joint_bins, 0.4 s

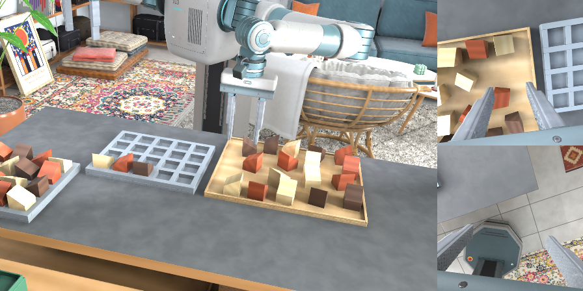R joints 108 29 -80 109 -69 102 -97, 514 -93 257, 0 0 -100, 0 -100 0, 128. L joints 105 79 -97 102 94 -97 49, 506 554 125, 1 -1 -100, 45 -89 1, 56. Torso joints 620. Base. Camera 1329 1114 620, -70 -54 -47, -64 77 7

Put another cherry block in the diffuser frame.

128 128 128 128 128 128 128 255 128 165 138 131 121 115 92 111 128 128 128 128
